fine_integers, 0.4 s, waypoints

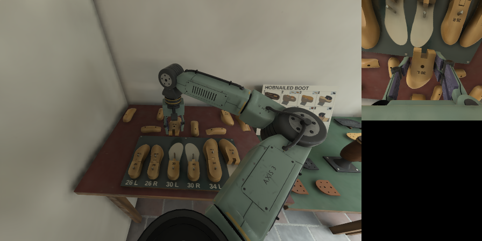R 653 49 948, 1 0 -100, -12 99 0, 55. Base. Camera 241 3 1352, 76 3 -65, 4 -100 0
65266,4912,94785,-1951,31228,-64,5537,0,0,0

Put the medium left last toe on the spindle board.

55813,4156,93790,-2107,31390,-45,4596,-8,-7,0
